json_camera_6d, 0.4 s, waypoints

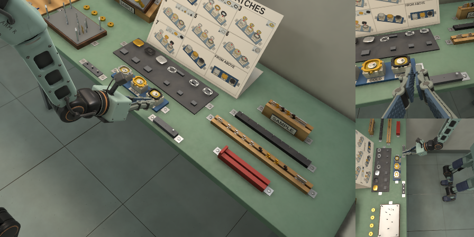R -92 -46 954, 56 -4 83, 74 48 -48, 5. Base. Camera 1616, 11 -62 -78
{"arm": {"position": [-0.092, -0.046, 0.954], "rotation": [0.373, -0.879, -0.297, 0.741, 0.475, -0.475], "gripper": 0.005}, "base": [0.000, 0.000, 0.000]}

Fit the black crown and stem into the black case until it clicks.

{"arm": {"position": [-0.114, -0.052, 0.973], "rotation": [0.180, -0.732, -0.657, 0.745, 0.538, -0.395], "gripper": 0.000}, "base": [0.000, 0.000, 0.000]}
